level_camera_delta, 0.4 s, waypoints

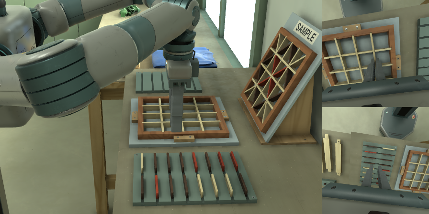R 37 446 840, 0 100 0, -4 0 100, 18. L 43 582 1232, -1 100 0, -5 0 100, 5. Camera 602, 0 43 90, 100 0 0

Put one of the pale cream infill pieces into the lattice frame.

R500499500500500500500 L500499500500500499513
